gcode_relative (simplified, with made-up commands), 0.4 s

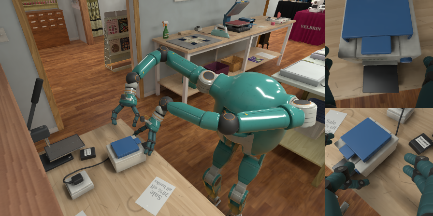R 537 -402 1017, 62 37 -69, 52 -86 0, 85, tips 0 -51 146, 12 50 147, -12 50 147. L 531 -297 940, 66 -13 -74, -33 -94 -13, 126, tips 0 85 140, 12 -87 139, -12 -87 139. Camera 1009 296 1648, -61 -57 -55, -68 73 0

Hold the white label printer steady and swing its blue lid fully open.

T1 G91 G1 X6.8 Y8.3 Z-15.3 A0.0 B0.0 C0.0 S85.0
T2 G91 G1 X8.4 Y-1.2 Z-9.9
T2 M100 (thumb) 0.0 -5.8 3.8
T2 M100 (index) 0.0 7.3 4.4
T2 M100 (middle) 0.0 7.3 4.4
